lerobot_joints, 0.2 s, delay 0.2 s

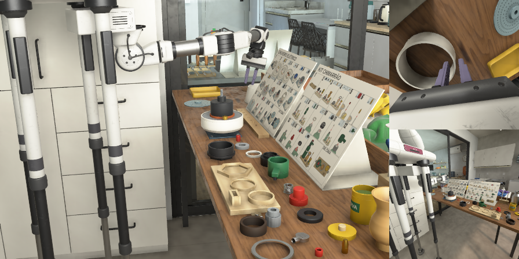R joints 16 94 -93 55 -73 93 -13, 859 161 96, -17 13 -98, -77 60 21, 22. Torso joints 611. Base. Camera -273 -1662 527, 40 87 -29, 90 -43 -3
{"j1.pos": 16.2, "j2.pos": 94.0, "j3.pos": -93.3, "j4.pos": 55.3, "j5.pos": -73.1, "j6.pos": 92.7, "j7.pos": -12.7, "grip.pos": 20, "t1.pos": 611.0, "forward.pos": 0.0, "left.pos": 0.0, "turn_left.pos": 0.0}

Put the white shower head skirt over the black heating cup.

{"j1.pos": 16.5, "j2.pos": 92.2, "j3.pos": -94.2, "j4.pos": 56.9, "j5.pos": -74.0, "j6.pos": 90.6, "j7.pos": -11.8, "grip.pos": 20, "t1.pos": 611.0, "forward.pos": -0.2, "left.pos": 0.0, "turn_left.pos": 0.0}
